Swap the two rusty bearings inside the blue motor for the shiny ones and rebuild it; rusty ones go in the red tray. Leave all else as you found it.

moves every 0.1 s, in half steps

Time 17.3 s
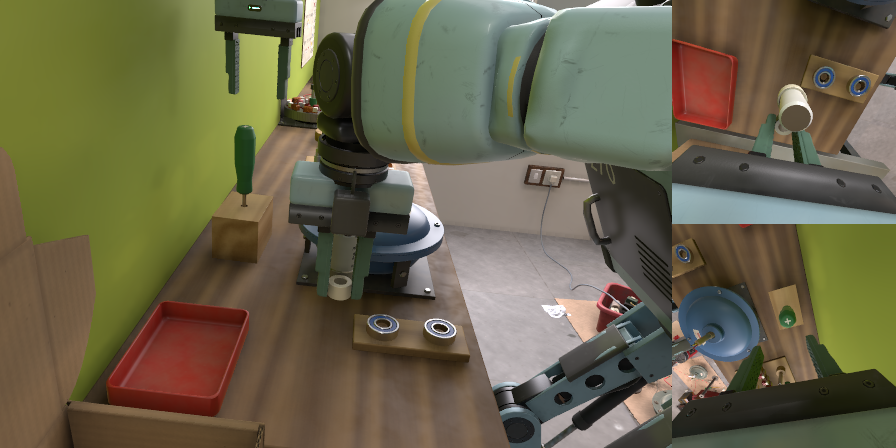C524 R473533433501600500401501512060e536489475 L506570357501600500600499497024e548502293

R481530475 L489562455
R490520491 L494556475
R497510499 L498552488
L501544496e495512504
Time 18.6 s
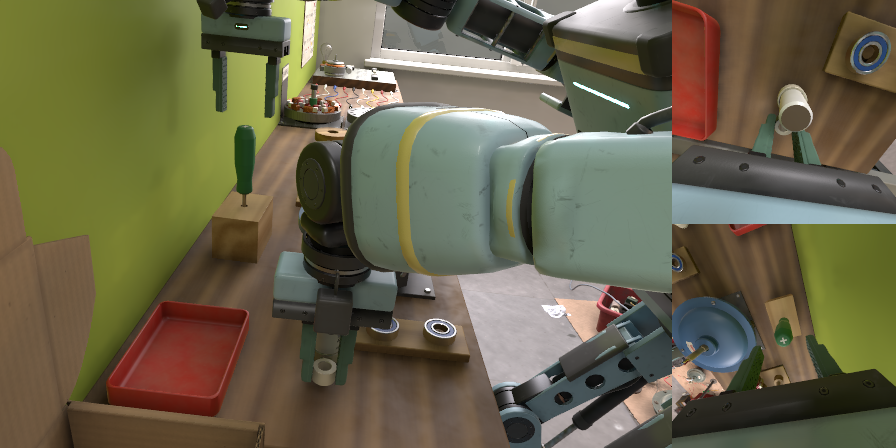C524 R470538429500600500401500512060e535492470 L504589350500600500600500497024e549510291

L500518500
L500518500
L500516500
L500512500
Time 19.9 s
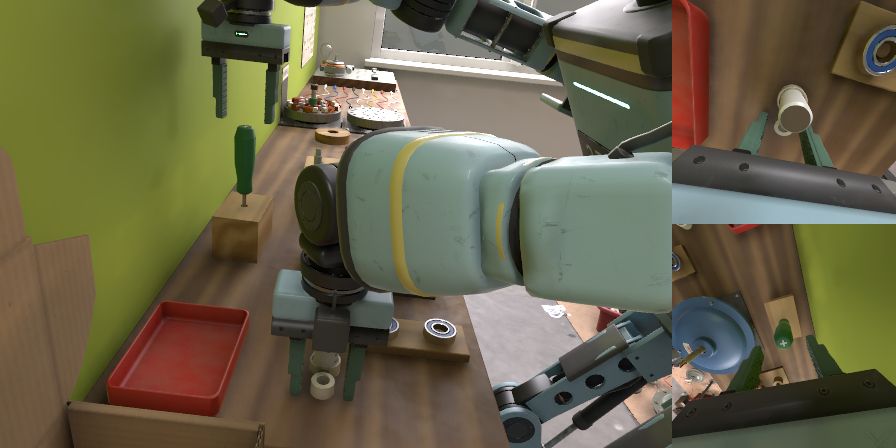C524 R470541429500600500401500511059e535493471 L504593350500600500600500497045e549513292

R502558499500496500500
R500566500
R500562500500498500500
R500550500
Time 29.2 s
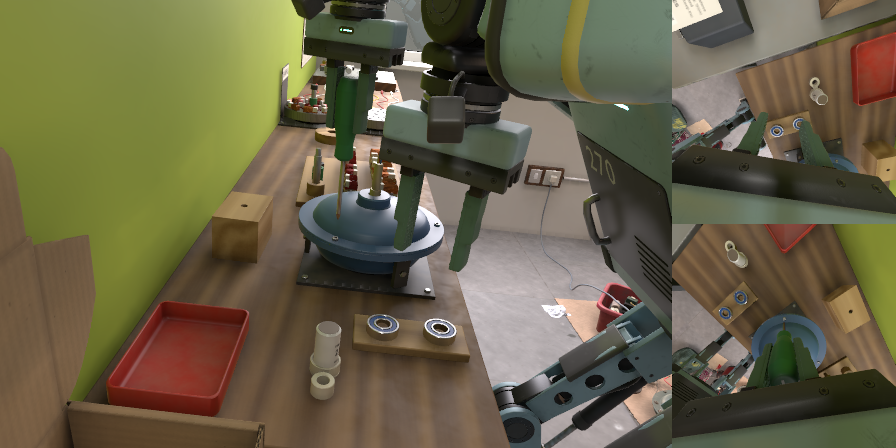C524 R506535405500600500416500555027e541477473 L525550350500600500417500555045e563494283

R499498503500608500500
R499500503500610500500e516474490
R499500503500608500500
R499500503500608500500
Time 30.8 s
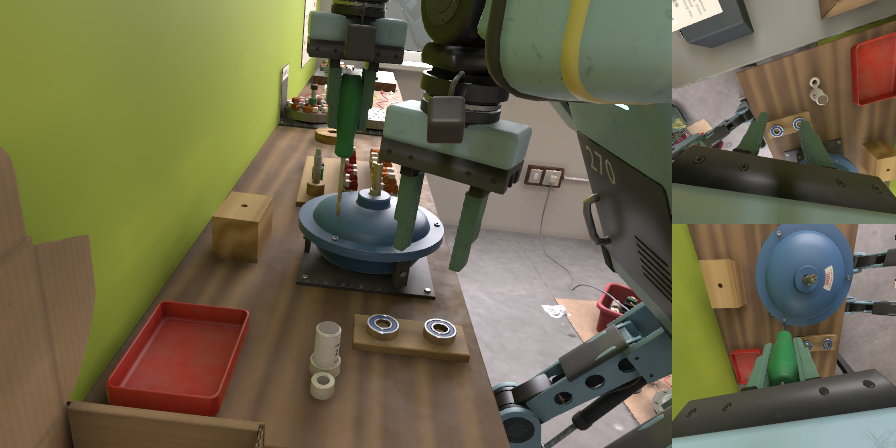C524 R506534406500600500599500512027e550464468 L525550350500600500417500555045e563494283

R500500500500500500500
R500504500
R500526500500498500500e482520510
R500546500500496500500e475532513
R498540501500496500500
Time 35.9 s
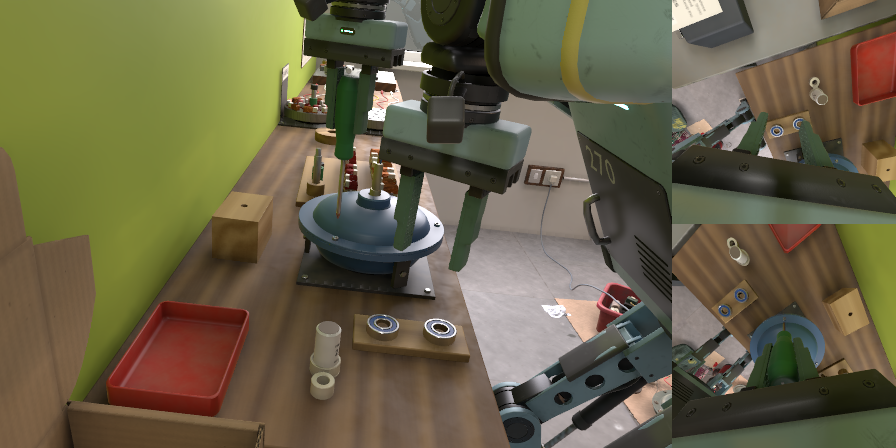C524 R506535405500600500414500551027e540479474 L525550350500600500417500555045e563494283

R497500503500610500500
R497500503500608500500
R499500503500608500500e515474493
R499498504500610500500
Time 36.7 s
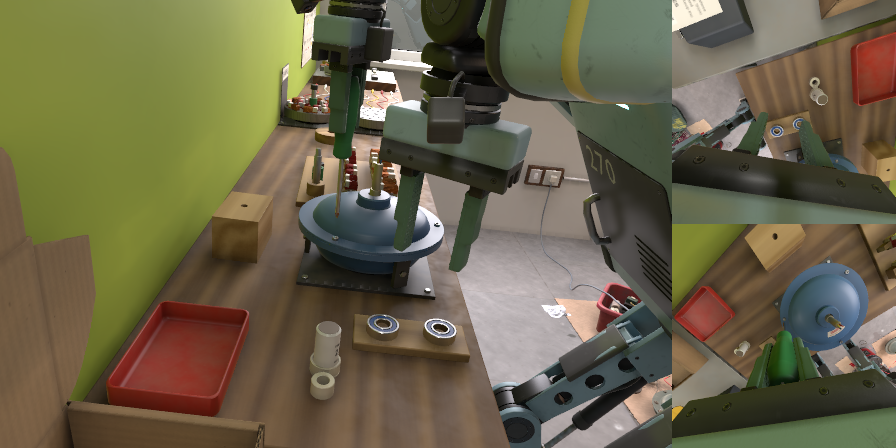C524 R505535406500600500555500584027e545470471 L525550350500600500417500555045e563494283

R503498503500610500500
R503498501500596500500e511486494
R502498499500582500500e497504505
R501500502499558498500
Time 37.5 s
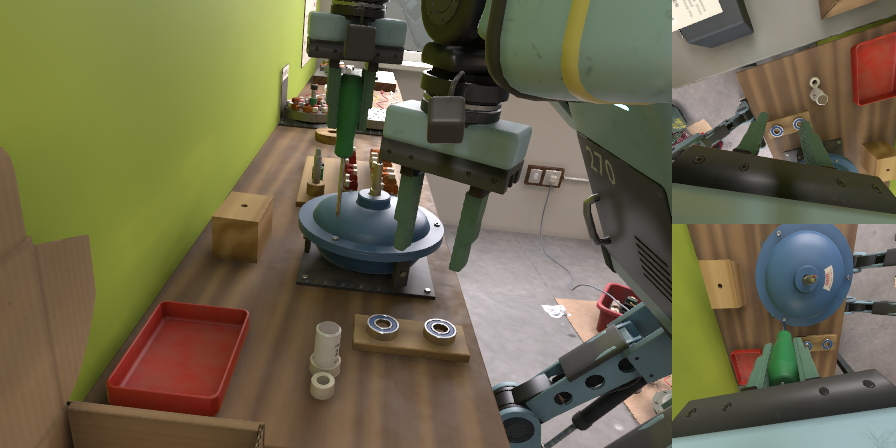C524 R506534406500600500599500511027e548467470 L525550350500600500417500555045e563494283

R500500500500500500500
R500502500
R502520499
R501544497
R499544498
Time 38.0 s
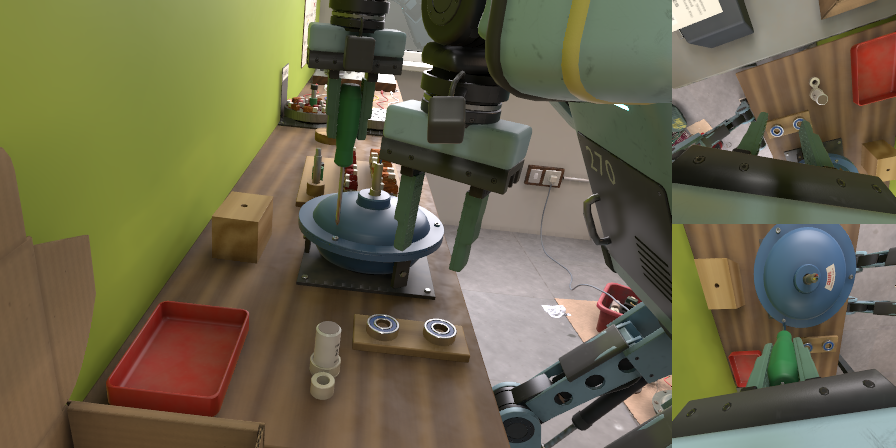C524 R506537406500600500599500511027e547468470 L525550350500600500417500555045e563494283

R500526500
R500510500498496501500
R500506500498488501500
R500504500500454500500
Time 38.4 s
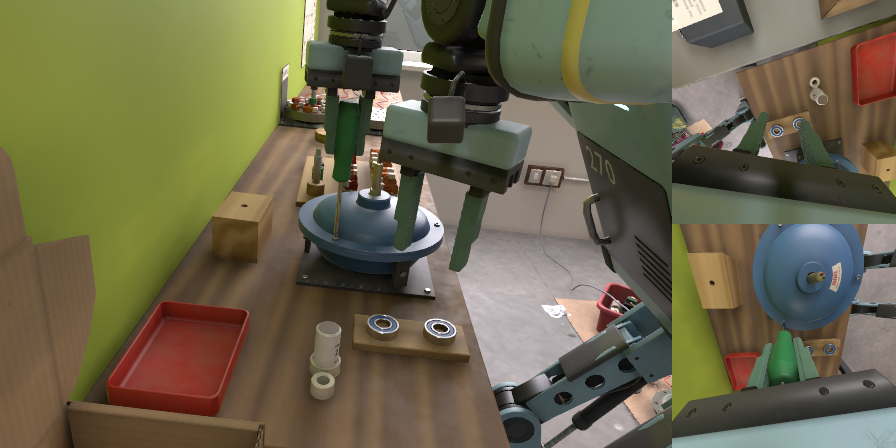C524 R506543406500600500599500515027e545470470 L525550350500600500417500555045e563494283

R497504499500412500500
R497504499500388500500
R497504499500382500500
R499504496500382500500
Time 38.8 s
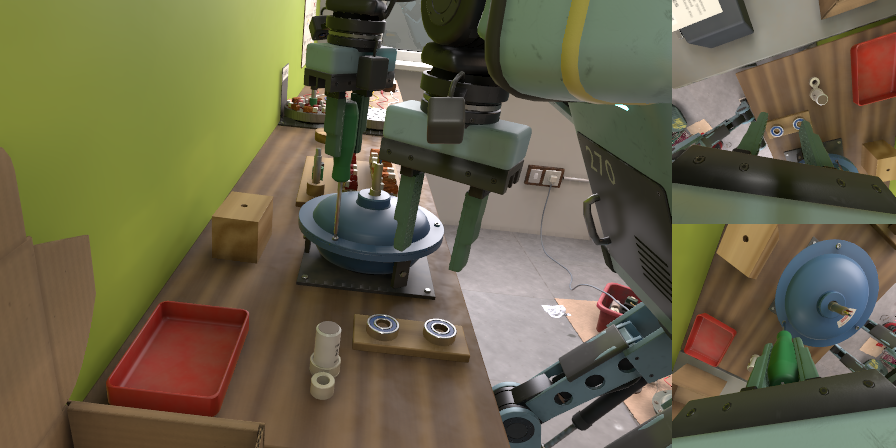C524 R505542406500600500563500577027e542475473 L525550350500600500417500555045e563494283

R499504496500382500500
R499504498500382500500
R499504498498382501500
R499504498498382501500e488524508
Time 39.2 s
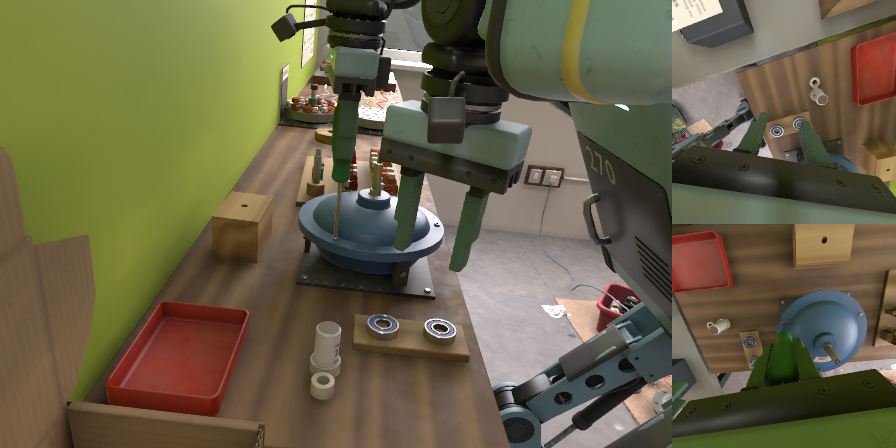C524 R505542405500600500482500598027e539481475 L525550350500600500417500555045e563494283

R501504497500382500500
R501504497500382500500
R502504499500382500500
R500504500499384498500
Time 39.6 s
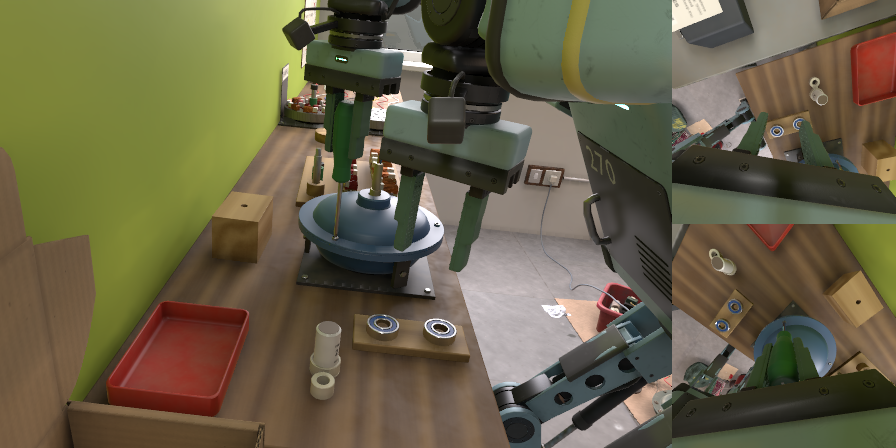C524 R506542405499600500414499551027e537486476 L525550350500600500417500555045e563494283

R500504500500382500500e493520504
R501504502500382500500
R501504502500382500500
R501504502500382500500
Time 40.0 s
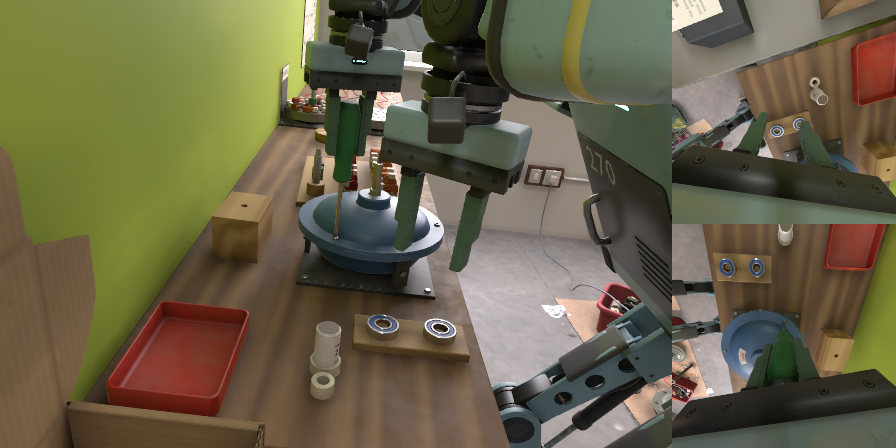C524 R506542405500600500405500468027e535490476 L525550350500600500417500555045e563494283

R499504503500380500500e495516504
R499504503500382500500
R499504503501384502500
R499504503501382502500
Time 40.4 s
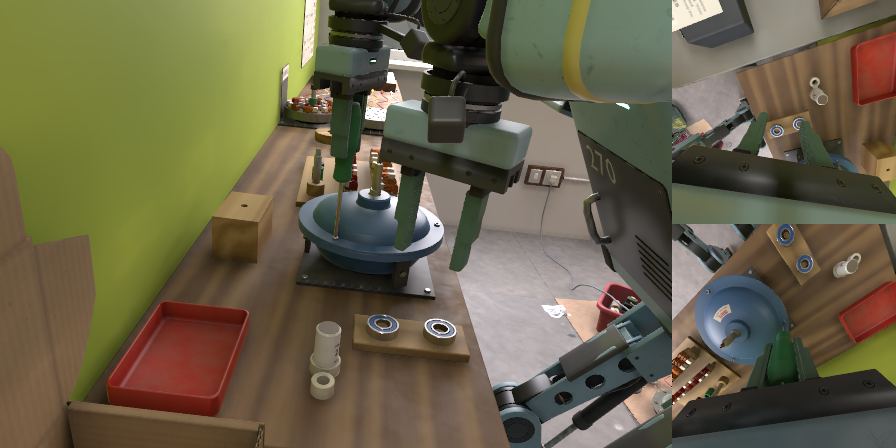C524 R506542405500600500464500407027e534494477 L525550350500600500417500555045e563494283

R496504501500386500500
R496504501498422501500
R496504501499466503500
hold
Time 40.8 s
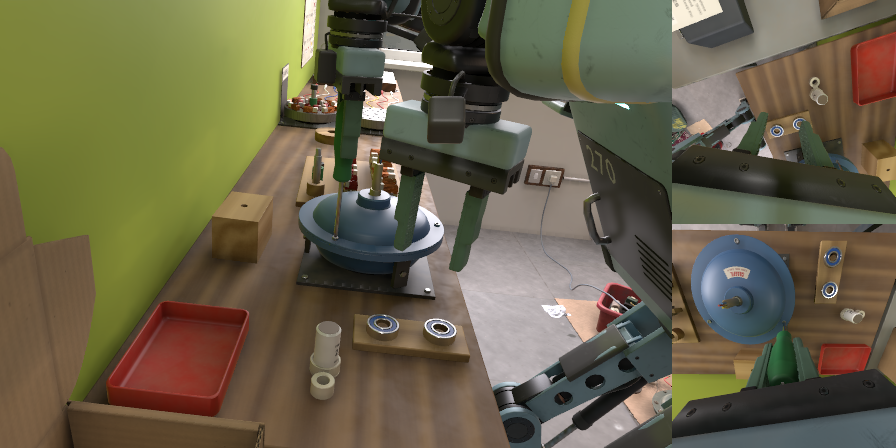C524 R506542406501600500518500402027e534496477 L525550350500600500417500555045e563494283

hold
R497494499
R497484499501506502500
R499478498501544502500e508474497
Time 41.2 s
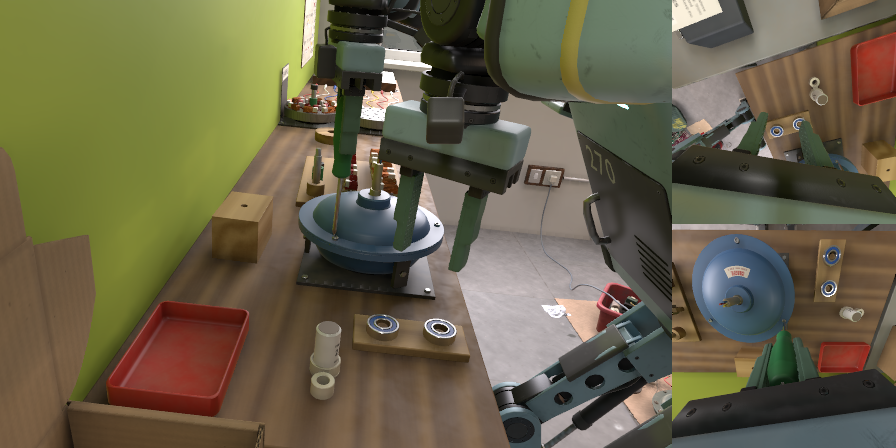C524 R506541406500600500518500402027e534495477 L525550350500600500417500555045e563494283

R503480497500586500500
R504480499500606500500
R501480497500608500500
R501482497499608498500
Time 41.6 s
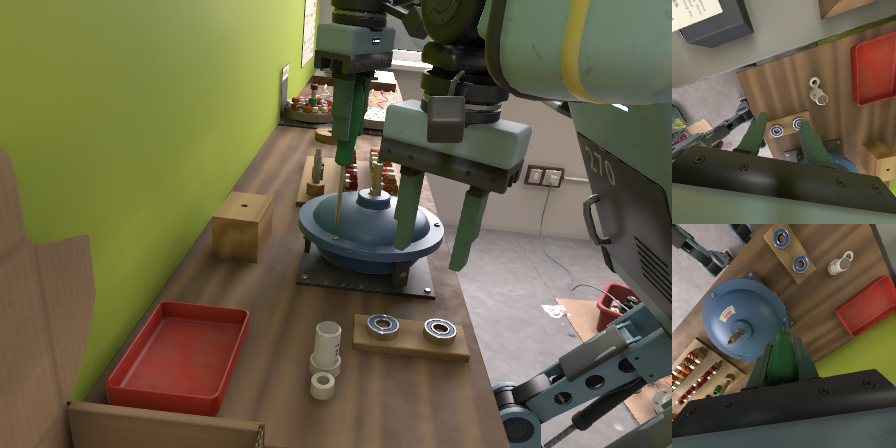C524 R506536405500600500441500419027e535490476 L525550350500600500417500555045e563494283

R501484497497608499500
R499490498500610500500e509474497
R497496499500610500500e509474495
R497498499500608500500
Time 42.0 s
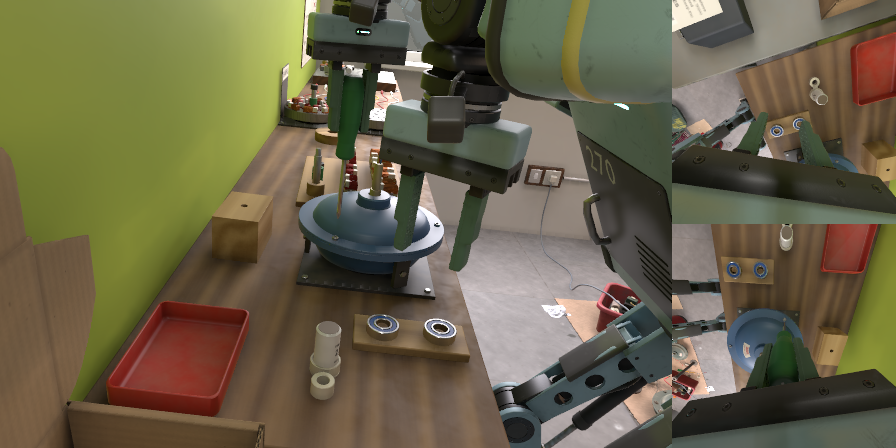C524 R506534405500600500401500486027e537485475 L525550350500600500417500555045e563494283

R498500501500608500500
R496500501500610500500
R496500501500610500500e511476494
R498500501500610500500
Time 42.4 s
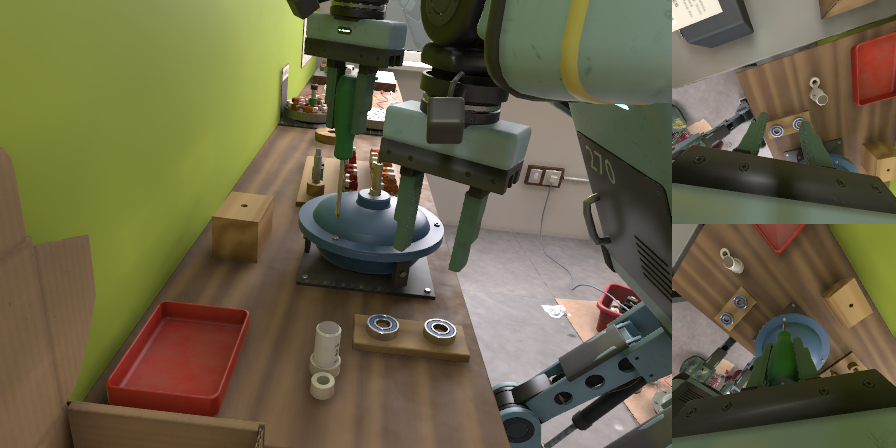C524 R505535405500600500422500563027e539481474 L525550350500600500417500555045e563494283

R499498503500610500500
R499498503500610500500
R499500503499610498500
R499500503499608498500
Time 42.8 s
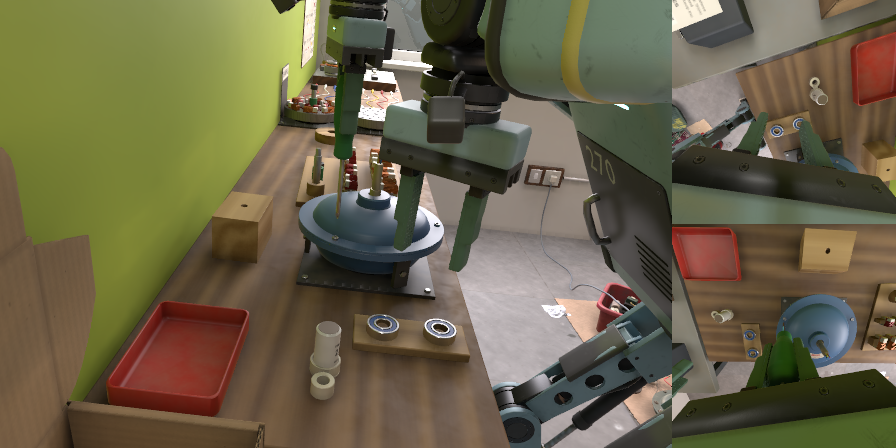C524 R505535405500600500491500600027e541477474 L525550350500600500417500555045e563494283

R499498504500610500500e516470492
R501498504500610500500
R503500503500608500500
R501500502500608500500
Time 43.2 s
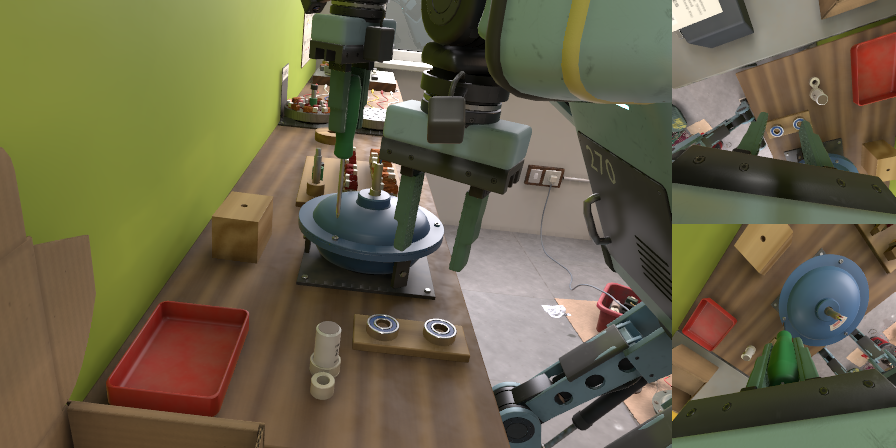C524 R506535406500600500567500575027e544471472 L525550350500600500417500555045e563494283

R501498502500608500500
R503498501500594500500e507490496
R503500501499576498500
R501500502499552498500
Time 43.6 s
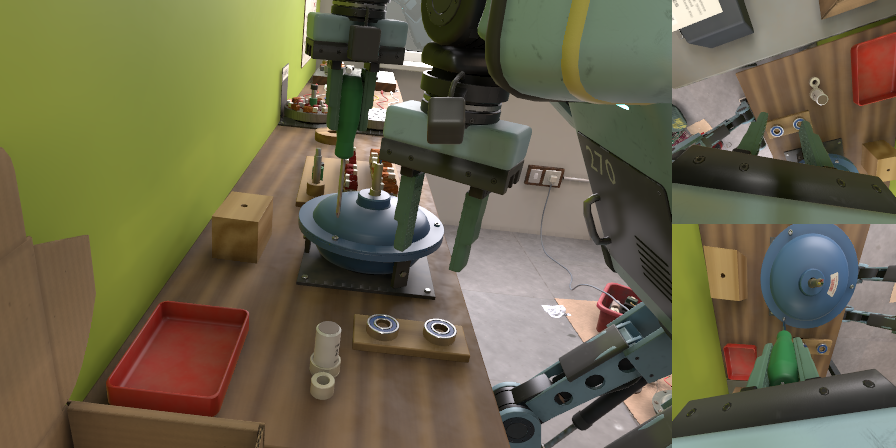C524 R506535406500600500597500525027e546468471 L525550350500600500417500555045e563494283

R500498500500530500500
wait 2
R500500500500500500500
hold
R500504500
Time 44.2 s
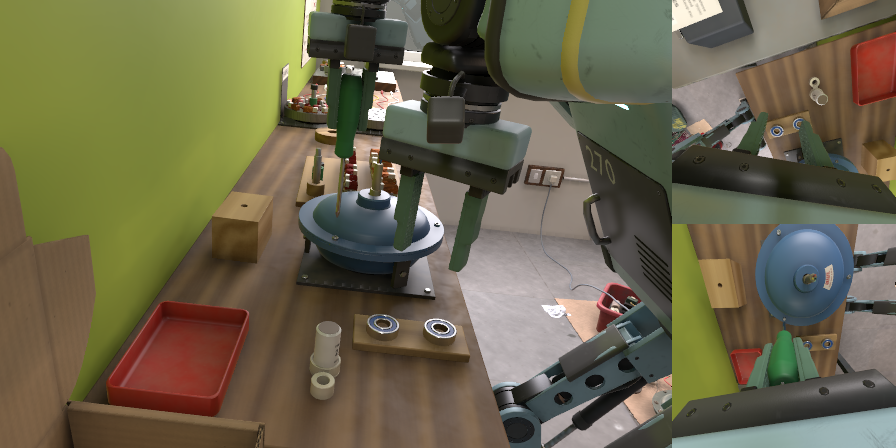C524 R506534406500600500599500511027e547468471 L525550350500600500417500555045e563494283

R500526500
R500546500
R500540500
R500522500
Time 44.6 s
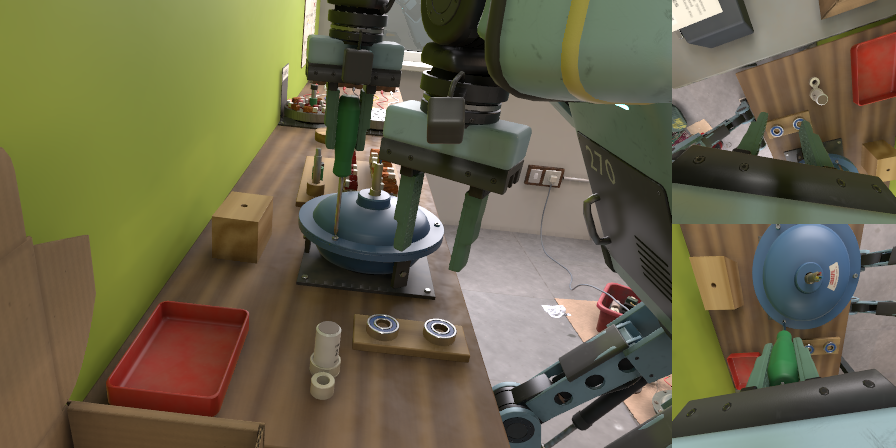C524 R506541406500600500599500511027e545470470 L525550350500600500417500555045e563494283

R502510499500494500500
R500506500500482500500
R497504499500444500500
R497504499500406500500
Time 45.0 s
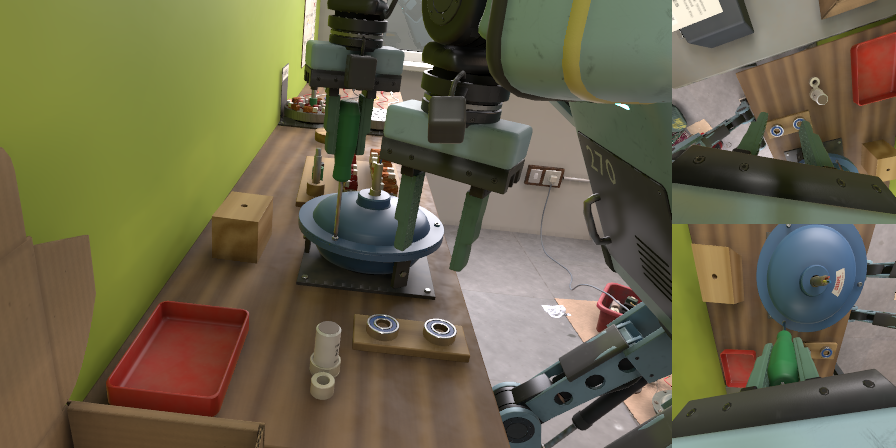C524 R506542406500600500595500530027e544472471 L525550350500600500417500555045e563494283

R497504499500388500500
R497504499500384500500
R499504498500382500500
R499504498500382500500
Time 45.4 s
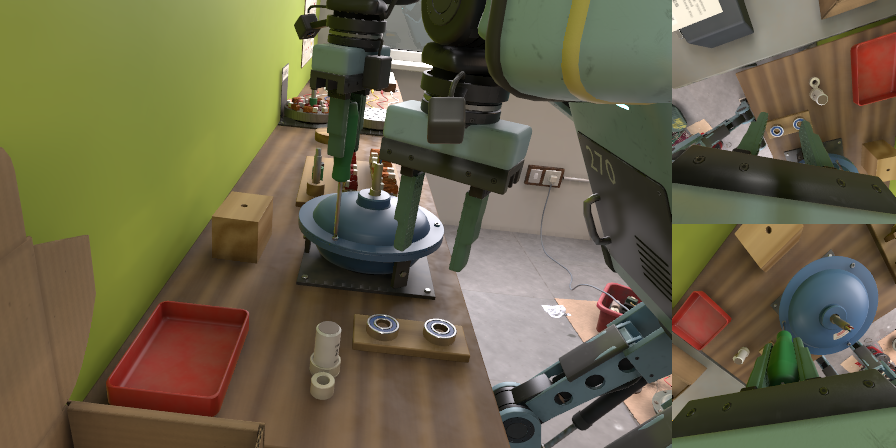C524 R506542406499600501541500591027e540478474 L525550350500600500417500555045e563494283

R499504498499382498500e490522508
R499504498499382498500
R501506497500382500500
R502506499500384500500
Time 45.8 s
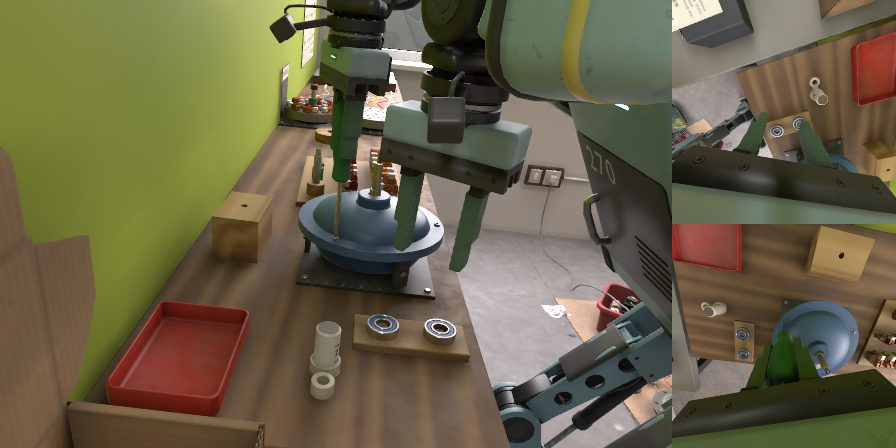C524 R506542405499600501458499591027e538483475 L525550350500600500417500555045e563494283

R500506500499382498500
R500506500499382498500
R500506500499380498500
R501506502500382500500e494518506
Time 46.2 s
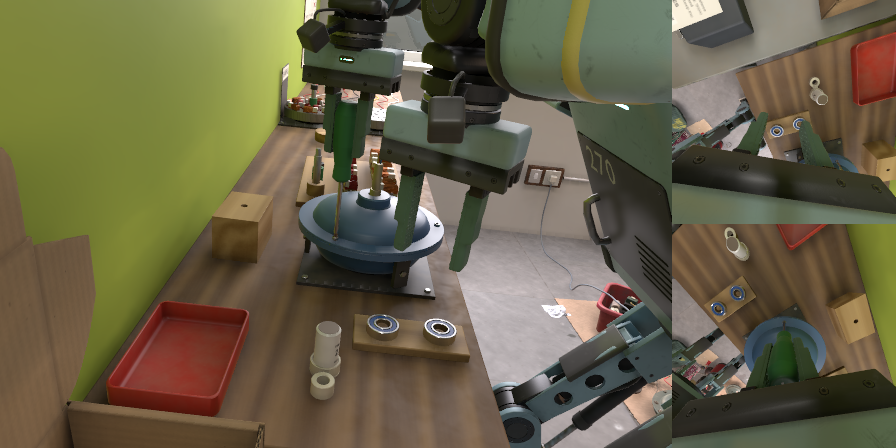C524 R506542405500600500403500526027e536488476 L525550350500600500417500555045e563494283

R501506502500384500500
R501506502500382500500
R499506503500382500500
R499506503500382500500
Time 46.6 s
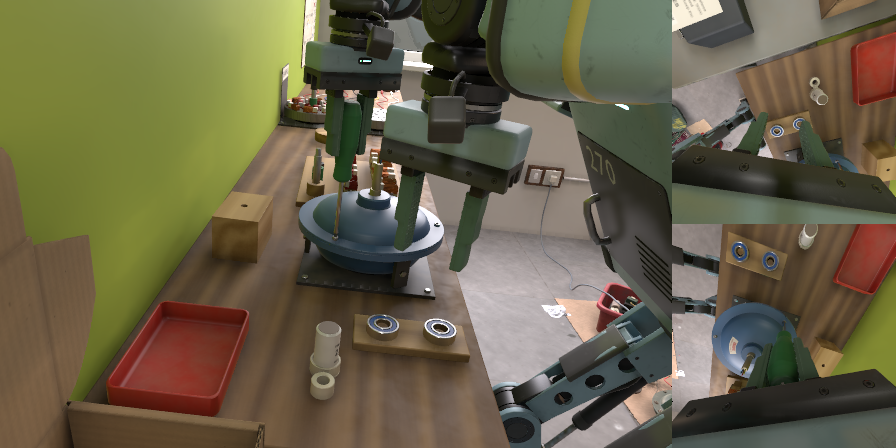C524 R506542405500600500417500444027e535492477 L525550350500600500417500555045e563494283

R499506503500382500500
R499506503500382500500e497512503
R496506501500382500500
R496506501500390500500
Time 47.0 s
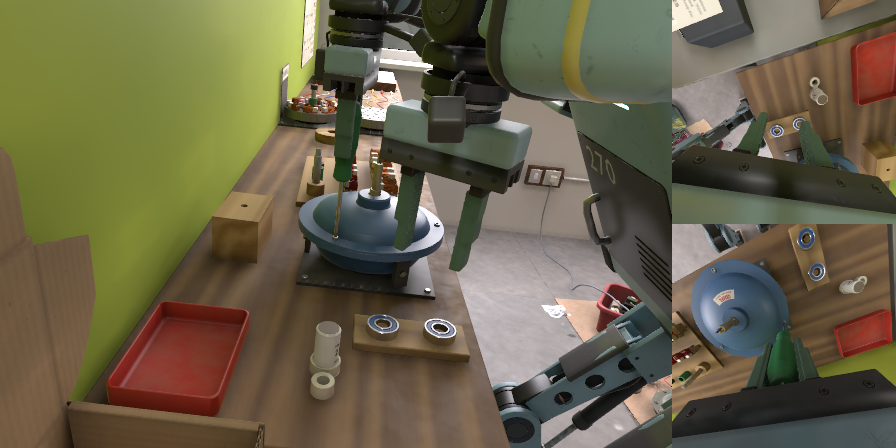C524 R506542405501600500489500401027e534495477 L525550350500600500417500555045e563494283

R498506501499430503500
R498506501499474503500
hold
hold
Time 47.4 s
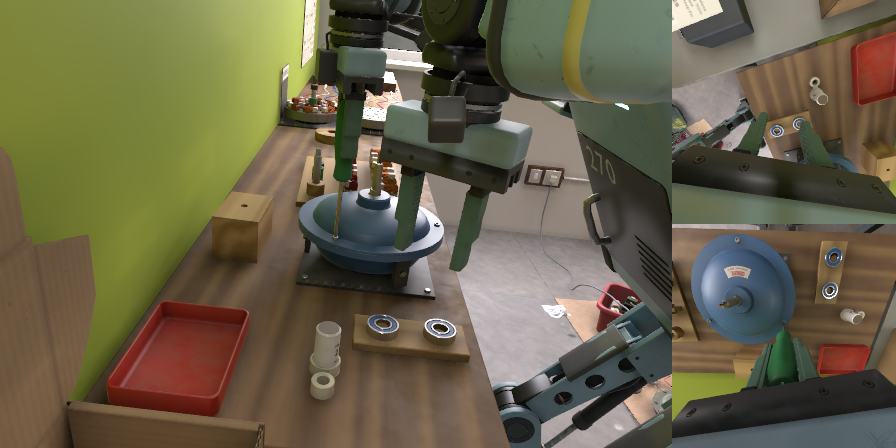C524 R506542406500600500520500402027e534496477 L525550350500600500417500555045e563494283

R497496499
R497486499500506500500
R497478499498544501500
R502478499498586501500
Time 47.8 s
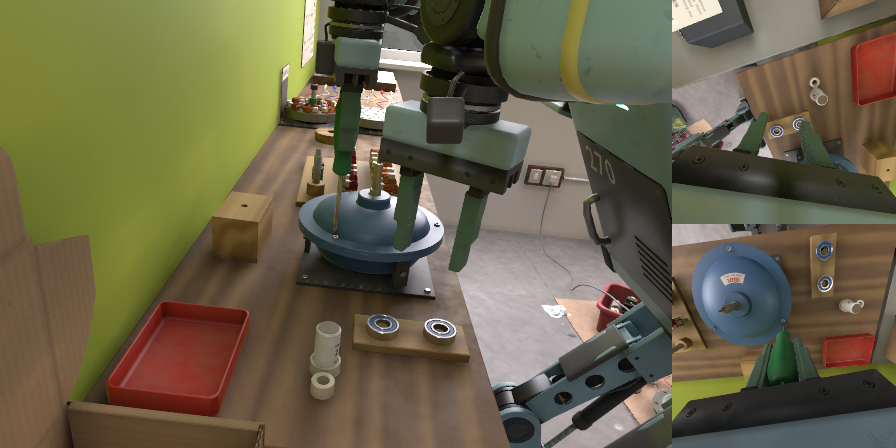C524 R506539405500600500498500400027e534494477 L525550350500600500417500555045e563494283

R504480499500606500500
R502482499502608499500e509472495
R501482497500610500500e509470495
R501482497500608500500e509474497
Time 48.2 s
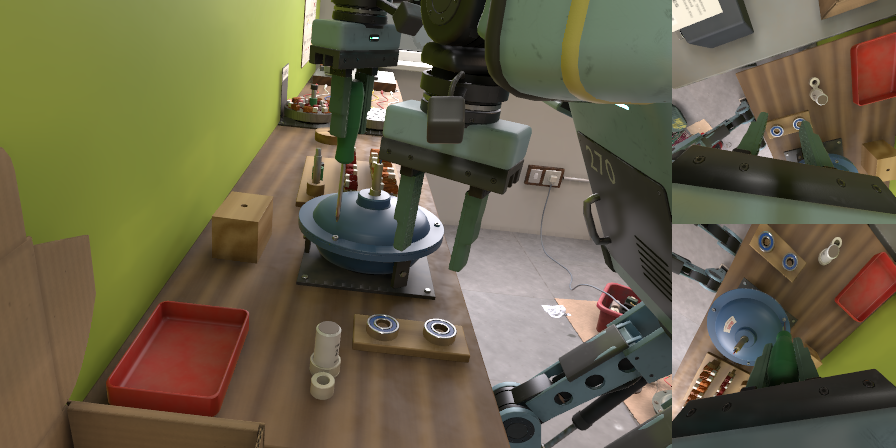C524 R506535405500600500426500432027e536489476 L525550350500600500417500555045e563494283

R500488500499608498500e509474497
R498496501499610498500e508480497
R497498499500610500500
R497502499500610500500
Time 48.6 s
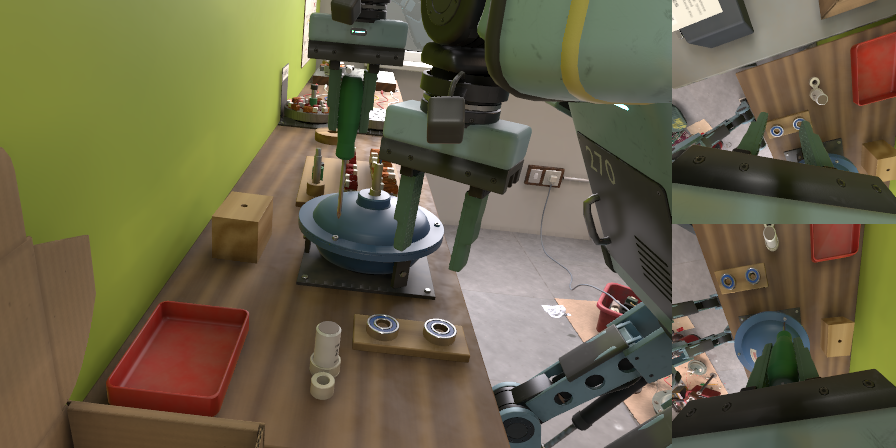C524 R506534405500600500400500507027e537485475 L525550350500600500417500555045e563494283

R497498499500608500500
R498500501500610500500
R499500503500610500500e511474496
R499500503500608500500
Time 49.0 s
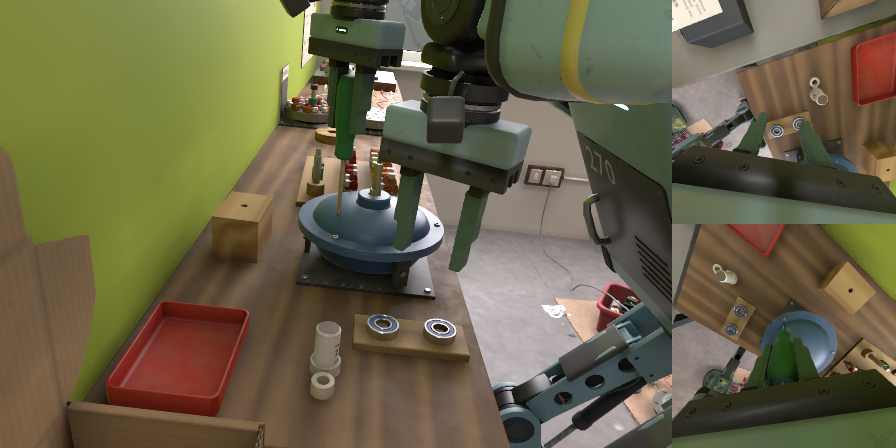C524 R506535405500600500436500577027e539481475 L525550350500600500417500555045e563494283

R499498503500608500500
R499500503500610500500
R499498503500610500500
R499498503499608498500
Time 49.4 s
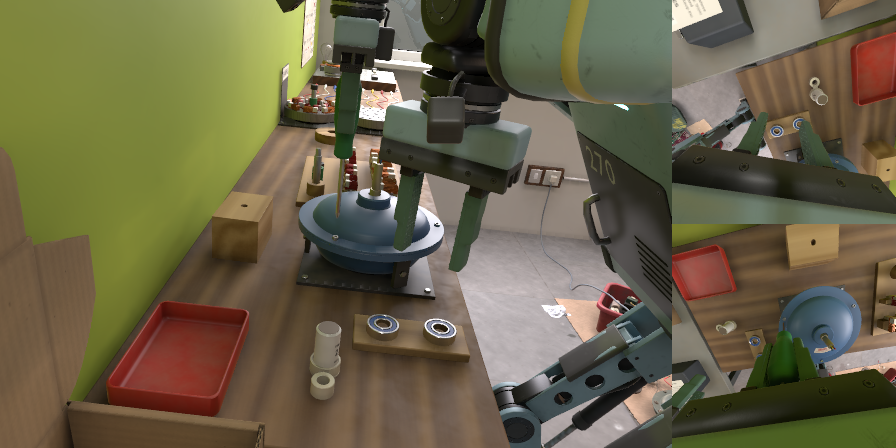C524 R505534406500600500512500599027e541476474 L525550350500600500417500555045e563494283

R501500502499610498500e516472490
R501500502500610500500
R501498502500610500500
R503500501499608498500
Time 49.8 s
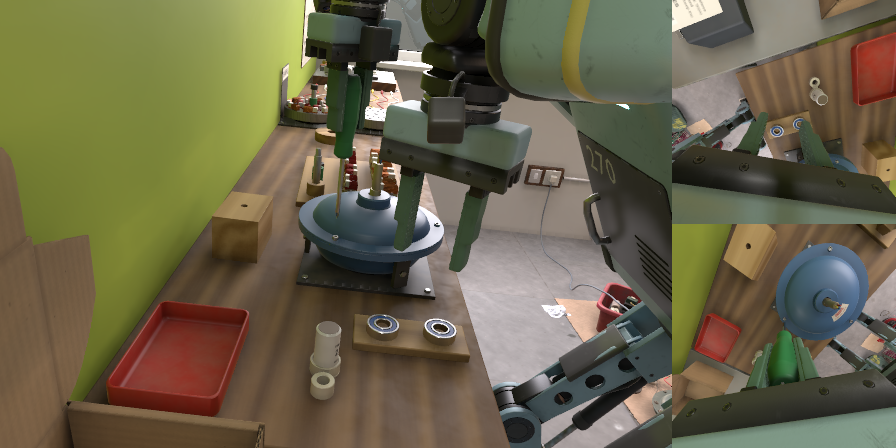C524 R506534406500600500580500560027e545470472 L525550350500600500417500555045e563494283

R503500501499594498500e507492496
R501500502500576500500
R501498502500552500500
R502498499500530500500
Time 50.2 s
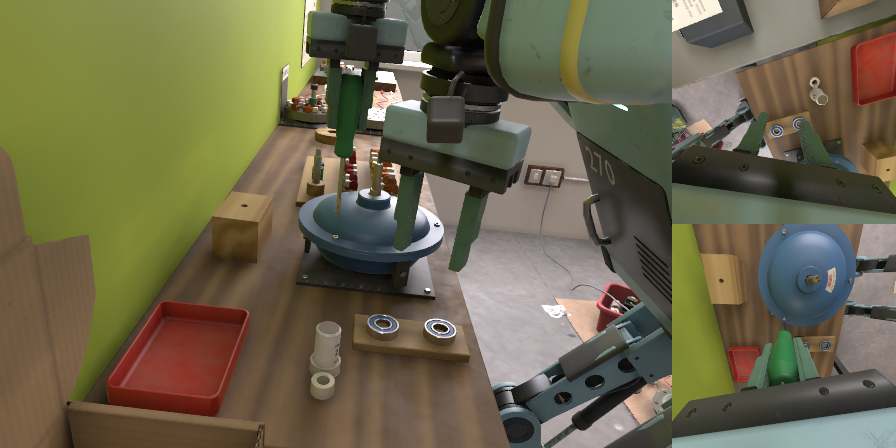C524 R506534406500600500599500514027e547468471 L525550350500600500417500555045e563494283

R502500499500512500500
R500500500500504500500
hold
hold
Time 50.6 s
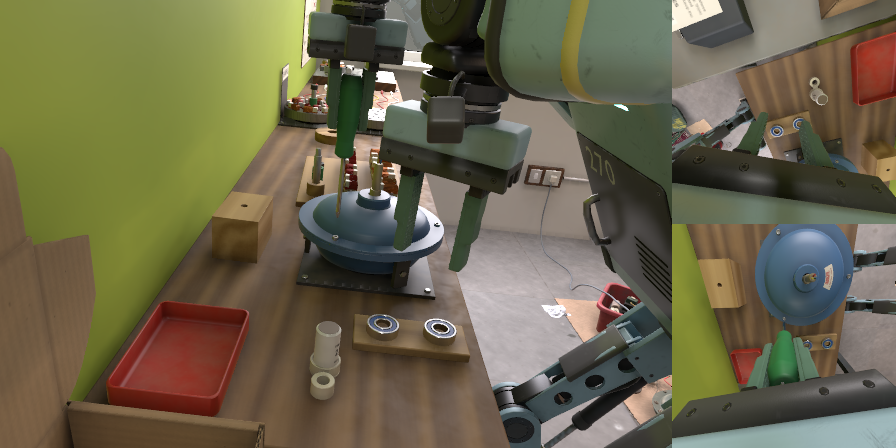C524 R506534406500600500599500511027e547468471 L525550350500600500417500555045e563494283

R500524500500502500500
R500546500500504500500
R500544500
R497522499
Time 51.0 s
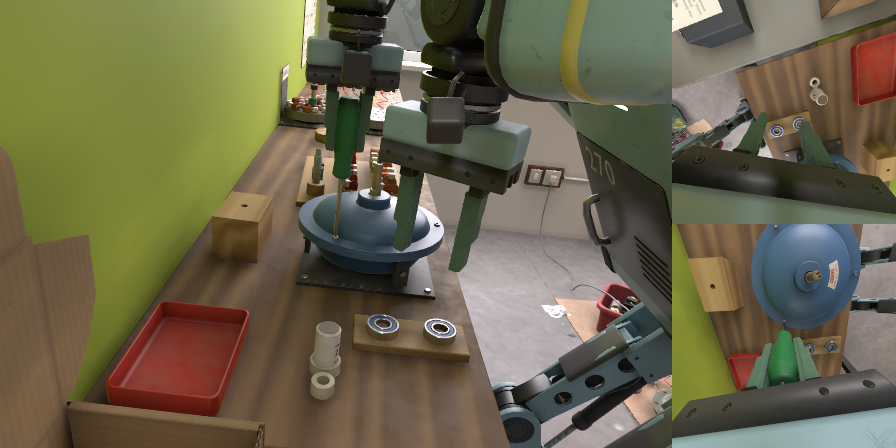C524 R506542406500600500600500509027e545470471 L525550350500600500417500555045e563494283

R500510500500496500500
R500506500500484500500
R499504498500444500500
R497504499500404500500
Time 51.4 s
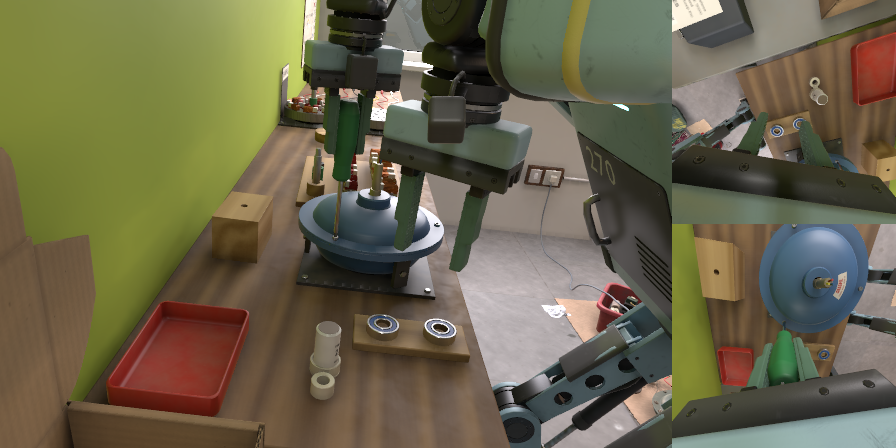C524 R506542406500600500596500527027e544472471 L525550350500600500417500555045e563494283

R497506499500386500500
R497506499500384500500
R499506498500382500500
R499506498500382500500
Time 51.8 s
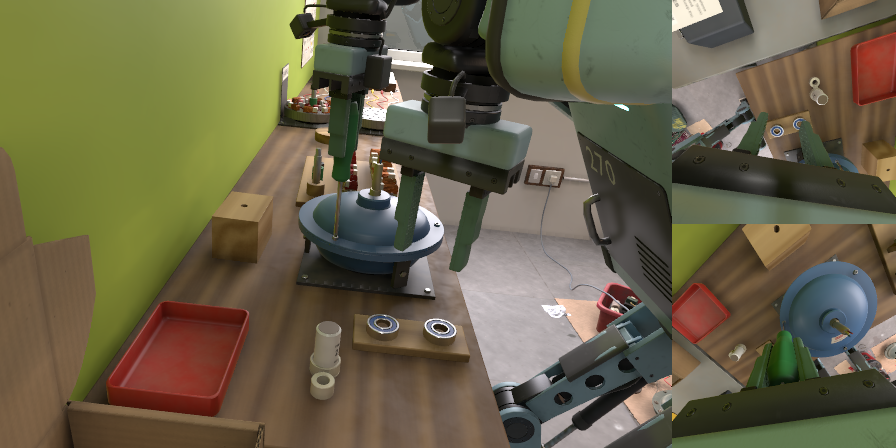C524 R505542406500600501533500594027e540478473 L525550350500600500417500555045e563494283

R499506498499380498500
R499506498499382498500
R500506500499382498500e490522508
R502506499497380499500
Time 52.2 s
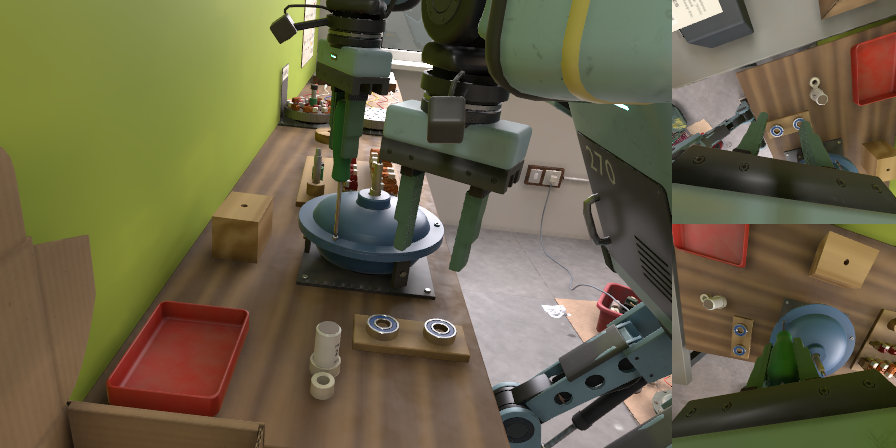C524 R505542405500600500449500586027e538483475 L525550350500600500417500555045e563494283

R502506499500382500500
R502506499500382500500
R500506500499380498500
R501506502499382498500
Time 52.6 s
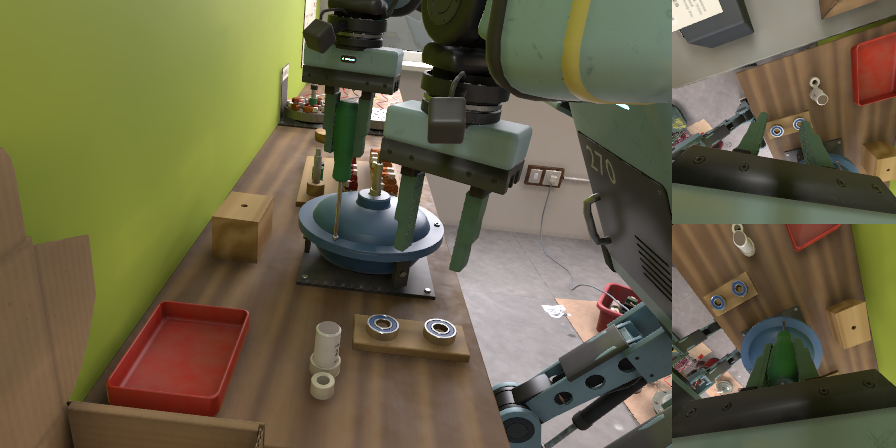C524 R506542405500600500401500517027e536488476 L525550350500600500417500555045e563494283

R501506502500382500500e493520504
R501506502500382500500
R501506502500380500500
R499506503500380500500
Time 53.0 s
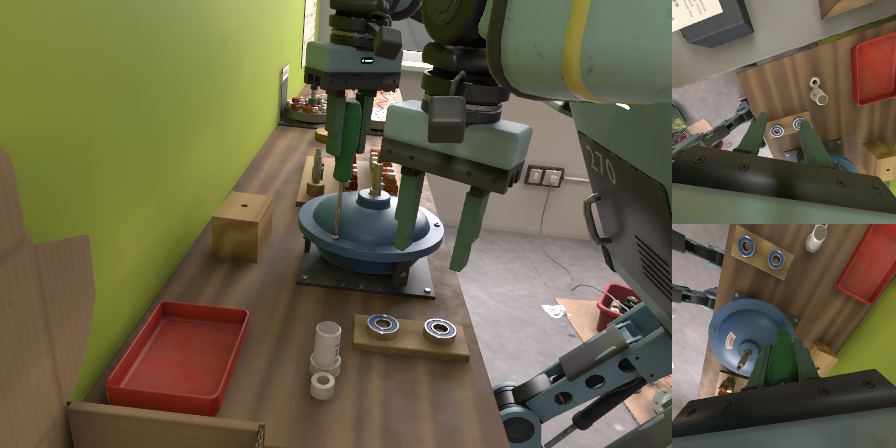C524 R506542405500600500423500436027e535492477 L525550350500600500417500555045e563494283

R499506503500382500500e496512501
R499506503500382500500
R498506501500380500500
R496506501500388500500
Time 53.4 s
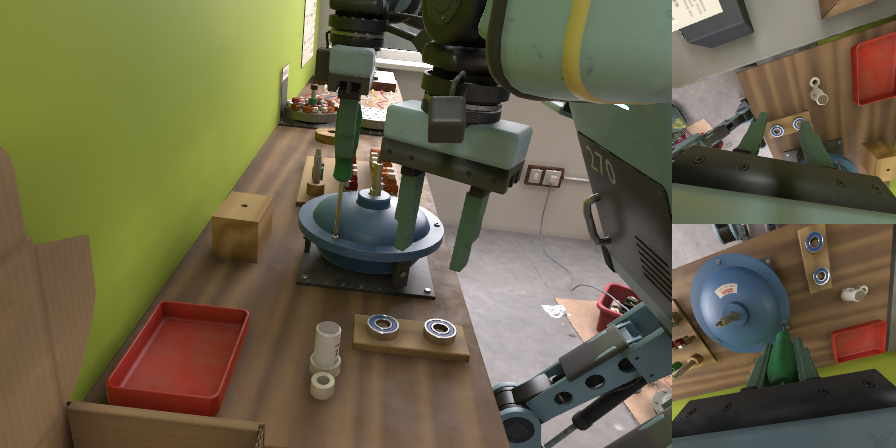C524 R506542405500600500489500401027e534495477 L525550350500600500417500555045e563494283

R496506501500430500500
R498506501498474501500
hold
hold
R497496499
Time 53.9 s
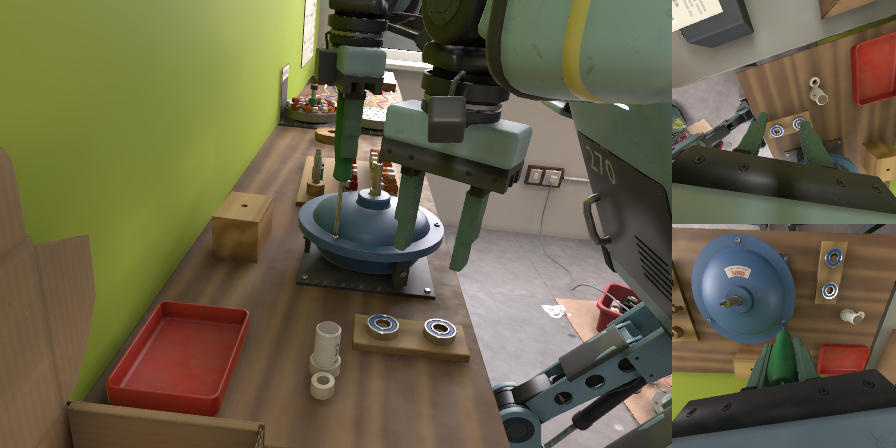C524 R506542406500600500520500402027e534496477 L525550351500600500417500555045e563494283

R497486499500506500500
R499478498501544502500
R502478499501586502500
R504480499500606500500e508472499
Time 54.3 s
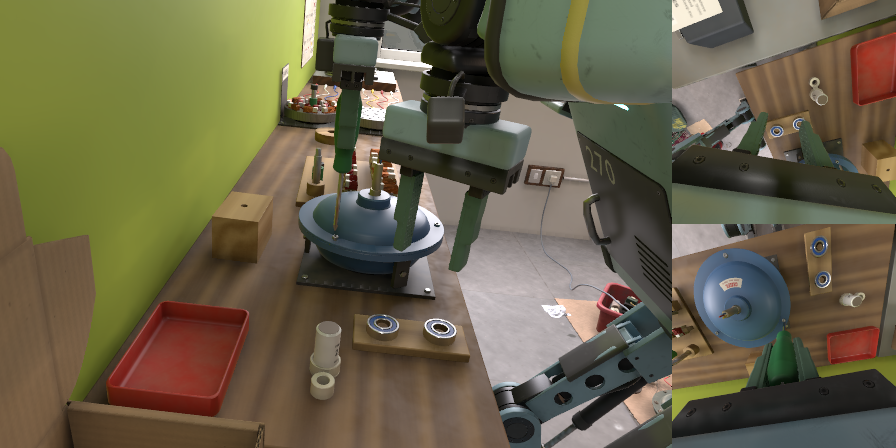C524 R506539405500600501488501401027e534494476 L525550350500600500417500555045e563494283

R501482497498608501500
R499482498500608500500
R499484498499610498500
R499488498500610500500
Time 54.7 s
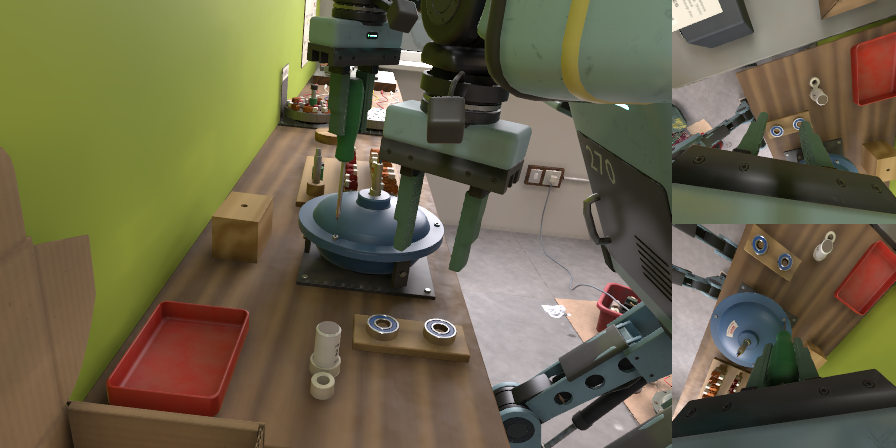C524 R506535405500600500426500432027e536488476 L525550350500600500417500555045e563494283

R497496499500608500500e509476497
R498500501500608500500
R498500501500610500500
R498498501500608500500
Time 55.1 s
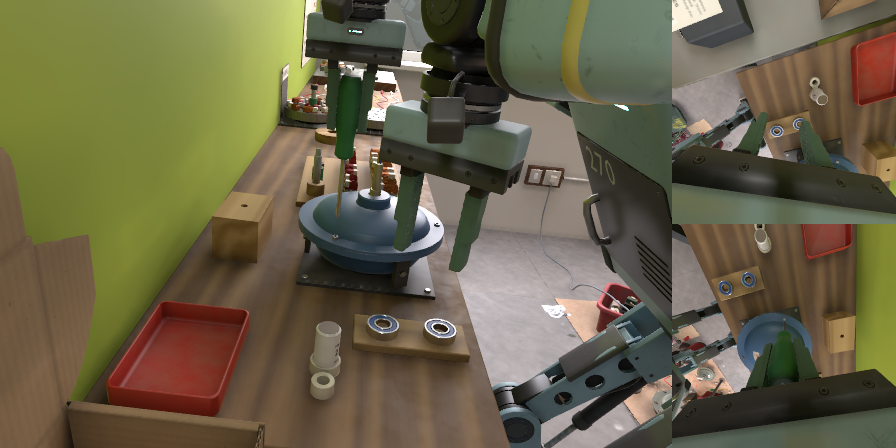C524 R506534405500600500401500517027e538484475 L525550350500600500417500555045e563494283

R498500501500608500500
R498500501500610500500
R499500503500610500500e509478497
R499498503500610500500
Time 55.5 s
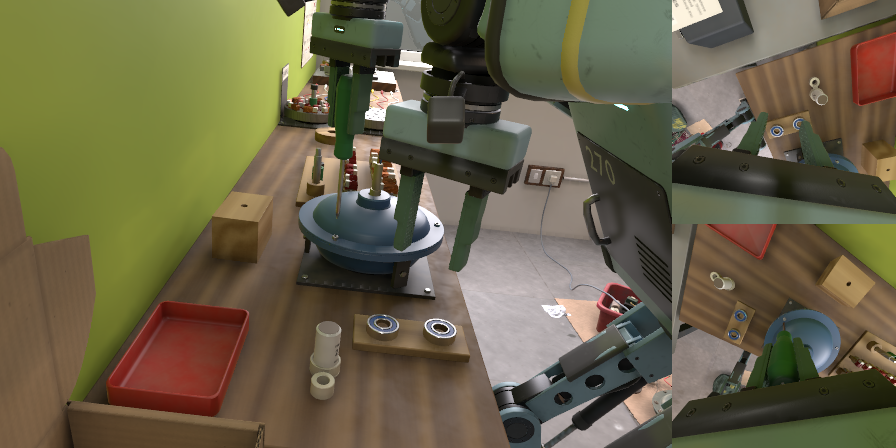C524 R505534405500600500436500577027e539480474 L525550350500600500417500555045e563494283

R499498503500610500500
R499500503500608500500e515474493
R499500503500608500500
R501498502500610500500
